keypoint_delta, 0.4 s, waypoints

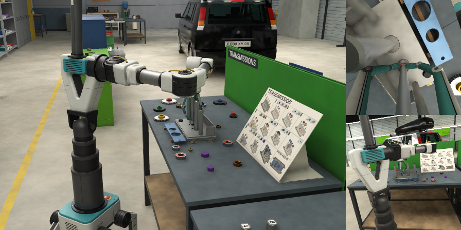R 105 606 1755, 0 100 0, -67 0 74, 17, tips 0 -16 199, 13 7 198, -12 7 198. Base. Camera 665, 0 32 95, 100 0 0

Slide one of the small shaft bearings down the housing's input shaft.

R500530499503499496497499503t500500500i501501500m499501501 B500500500
